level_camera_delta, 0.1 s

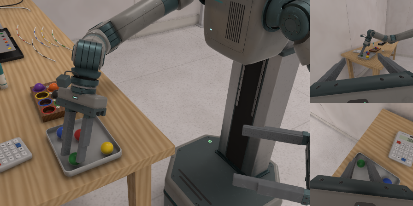R -207 568 589, -18 88 -43, -85 8 52, 43. L 184 436 457, -94 7 34, 33 -8 94, 128. Camera 608, 1 57 82, 100 -1 0

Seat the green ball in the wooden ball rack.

R501507500500500500500 L500500500500500500500
